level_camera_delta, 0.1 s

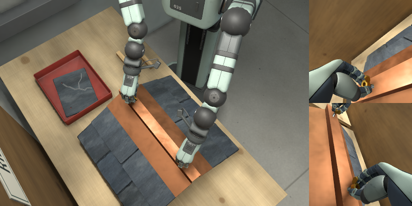R -96 1022 546, 1 100 -1, -31 0 -95, 10, tips 13 25 105, 19 47 105, 4 47 105, -10 41 102. L 83 1022 306, 0 100 -1, 52 1 86, 11, tips 13 -24 105, 17 -48 106, 4 -47 105, -10 -42 102. Base. Camera 2037, -1 89 46, 100 1 0

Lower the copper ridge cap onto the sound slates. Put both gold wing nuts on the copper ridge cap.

R500505500500500500490t501512497i499492497m500495498r500501500 L500505501500500500489t499490497i500505498m500504499r500502499 B500500500
